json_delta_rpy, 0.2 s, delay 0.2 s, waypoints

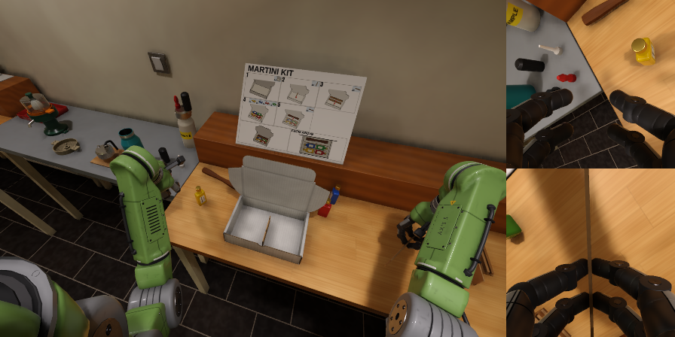R 466 -391 981, 1 -1 -100, 72 69 0, 0, tips 18 -7 145, 18 6 146, -18 7 146, -18 -6 146. L 534 364 1027, 54 20 -82, -57 -63 -53, 33, tips 18 25 147, 18 -25 147, -18 -25 147, -18 25 146. Base. Camera 112 12 1571, 69 11 -72, 15 -99 0

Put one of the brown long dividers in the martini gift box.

{"right": {"position": {"x": 4.3, "y": 101.9, "z": 0.0}, "rotation": {"roll": 0.9, "pitch": 0.1, "yaw": -12.8}, "thumb": {"thumb_x": 0.0, "thumb_y": 14.6, "thumb_z": -7.4}, "index": {"index_x": 0.0, "index_y": -22.4, "index_z": -12.4}, "middle": {"middle_x": 0.0, "middle_y": -23.1, "middle_z": -12.4}, "ring": {"ring_x": 0.0, "ring_y": 23.1, "ring_z": -13.3}}, "left": {"position": {"x": 0.4, "y": -0.2, "z": 0.0}, "rotation": {"roll": -0.1, "pitch": 0.0, "yaw": 0.0}, "grip": 0.27, "index": {"index_x": 0.0, "index_y": -0.4, "index_z": 0.5}, "middle": {"middle_x": 0.0, "middle_y": -0.4, "middle_z": 0.5}, "ring": {"ring_x": 0.0, "ring_y": 0.4, "ring_z": 0.5}}, "base": {"forward": 0.2, "left": -0.1, "turn_left": 0.0}}
